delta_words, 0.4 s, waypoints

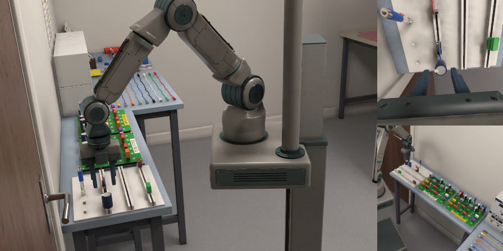R -284 628 1191, -1 100 0, 97 1 25, 42. Base. Camera 725, -2 36 93, 100 6 0

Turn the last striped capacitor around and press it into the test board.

R right 2 down 12 near 7 tipaway 0 B500500499
